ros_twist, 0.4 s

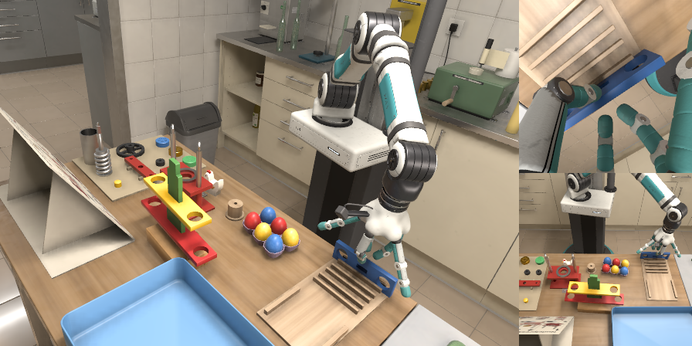R 415 514 75, 1 -10 -99, -99 -15 0, 26, tips 0 -21 146, 111 -36 131, 13 17 147, -13 17 147, -113 -37 129. Base. Camera 1022 882 657, -52 -68 -52, -83 56 9

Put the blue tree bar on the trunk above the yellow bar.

twist: {linear: {x: 0.001, y: 0.000, z: -0.044}, angular: {x: 0.00, y: -0.01, z: -0.01}}
gripper: {position: 0.025}
thumb: {thumb_x: 0.000, thumb_y: 0.004, thumb_z: -0.002}
index: {index_x: 0.000, index_y: 0.000, index_z: 0.000}
middle: {middle_x: -0.003, middle_y: -0.003, middle_z: 0.000}
ring: {ring_x: 0.004, ring_y: -0.003, ring_z: 0.000}
little: {little_x: 0.000, little_y: 0.000, little_z: 0.000}
cmd_vel: {linear: {x: 0.000, y: 0.000}, angular: {z: 0.000}}
